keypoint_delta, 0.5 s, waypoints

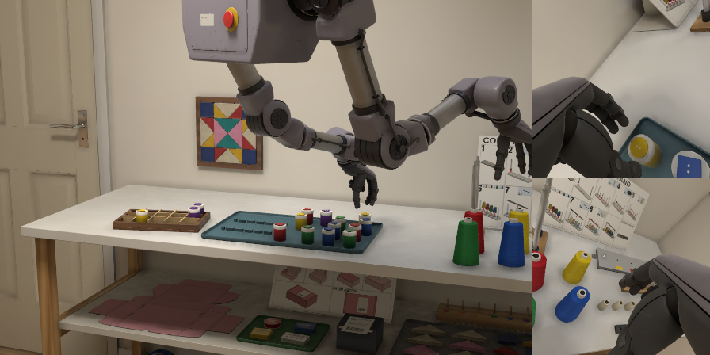R 588 347 1754, 0 100 0, 79 0 61, 96, tips 15 -12 123, 26 105 124, 5 106 125, -16 106 122, -40 102 103. L 292 524 2185, 0 100 0, -70 0 -72, 44, tips 15 -17 125, 23 -76 126, 5 -76 125, -11 -41 66, -27 -38 59. Base. Camera 610, 0 20 98, 100 0 0

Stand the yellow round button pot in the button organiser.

R500500500499500500499500500 L504515499496500498505500502t500500500i500500500r500500500l500500500 B500500500
